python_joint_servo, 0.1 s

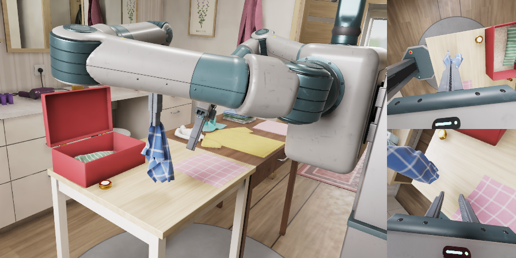R joints 104 29 -122 120 -91 35 64, 499 -3 136, 2 45 -89, 41 -82 -41, 44. L joints 97 43 -84 120 100 -97 -13, 504 194 271, 0 0 -100, 100 -1 0, 2. Torso joints 720. Base. Camera -112 859 534, 55 -78 -30, -80 -59 7
right.servo_j([1.821, 0.511, -2.121, 2.097, -1.593, 0.618, 1.118])
right.gripper.move(0.044)
left.servo_j([1.699, 0.745, -1.472, 2.092, 1.745, -1.691, -0.219])
left.gripper.move(0.002)
torso.move(0.720)
base.move(0.000, 0.000, 0.000)

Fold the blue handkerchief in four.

right.servo_j([1.783, 0.579, -2.131, 2.139, -1.746, 0.530, 1.012])
left.servo_j([1.709, 0.730, -1.466, 2.080, 1.756, -1.698, -0.213])
left.gripper.move(0.004)
